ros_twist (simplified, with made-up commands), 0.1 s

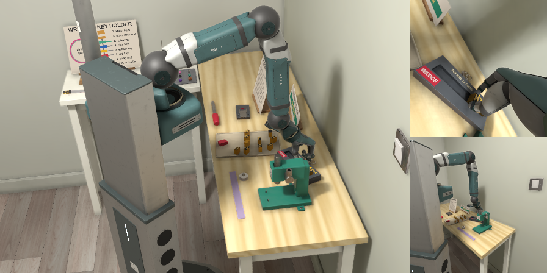R 475 -227 50, -12 -9 -99, 94 -32 -8, 8, tips 15 31 124, 16 64 125, 6 44 69. Base. Camera -763 -1200 1275, 52 64 -57, 74 -67 -7

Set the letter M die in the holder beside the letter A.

twist: {linear: {x: -0.010, y: -0.002, z: -0.017}, angular: {x: -0.13, y: -0.17, z: 0.00}}
gripper: {position: 0.000}
thumb: {thumb_x: 0.000, thumb_y: 0.000, thumb_z: 0.000}
index: {index_x: 0.000, index_y: 0.000, index_z: 0.000}
middle: {middle_x: 0.000, middle_y: 0.000, middle_z: 0.000}
cmd_vel: {linear: {x: 0.000, y: 0.000}, angular: {z: 0.00}}
